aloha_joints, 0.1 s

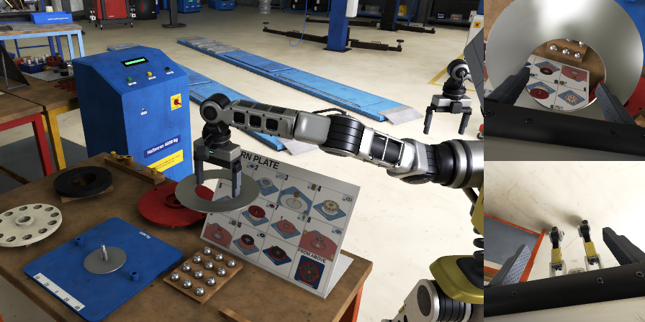R joints 111 18 -87 92 -69 98 -103, 404 -20 257, 0 0 -100, 0 -100 0, 110. L joints 45 130 -68 55 -59 94 -101, 19 736 259, 0 0 -100, 54 84 0, 100. Torso joints 417. Base. Camera -898 691 793, 89 -2 -45, -1 -100 1
[0.791, 2.267, -1.195, 0.957, -1.035, 1.633, -1.767, 0.91, 1.946, 0.306, -1.521, 1.607, -1.204, 1.713, -1.804, 1.00, 0.417, 0.000, 0.000, 0.000]

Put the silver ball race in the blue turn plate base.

[0.793, 2.270, -1.196, 0.953, -1.035, 1.636, -1.772, 1.00, 1.946, 0.307, -1.521, 1.610, -1.204, 1.713, -1.803, 1.00, 0.417, 0.000, 0.000, -0.039]
